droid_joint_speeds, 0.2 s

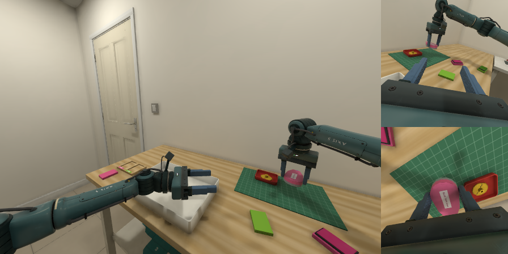R joints 116 58 -110 66 -84 95 -120, 526 -483 92, 7 -8 -99, 81 59 0, 59. L joints 82 23 -87 84 -6 35 -93, 489 -125 134, -8 -100 0, -100 8 -2, 74. Torso joints 266. Base. Camera 122 -12 389, 97 -13 -19, -13 -99 0

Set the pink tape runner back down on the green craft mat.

[-0.35, -0.07, 0.05, -0.92, -0.01, -0.24, -1.40, 0.55, 0.00, 0.00, 0.00, 0.00, 0.00, 0.00, 0.00, 0.33, 0.000, 0.000, 0.000, 0.00]
